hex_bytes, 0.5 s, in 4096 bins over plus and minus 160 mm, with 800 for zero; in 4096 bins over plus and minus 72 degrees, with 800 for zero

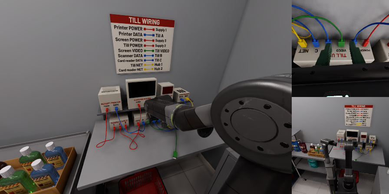R 46 419 537, -19 86 46, -92 1 -39, 39. Base. Head 60 24. Camera 1426, 0 41 91, 100 0 0

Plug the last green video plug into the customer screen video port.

9FA84253363C8064FDA5D800800800800800
